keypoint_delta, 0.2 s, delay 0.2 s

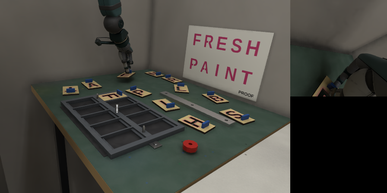R -66 241 960, 19 98 -5, 26 0 97, 0, tips 15 39 124, 16 57 125, 7 44 63. Base. Camera 285, 2 36 93, 100 -5 0

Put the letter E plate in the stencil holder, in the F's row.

R500495500t501508497i501493498m500500501
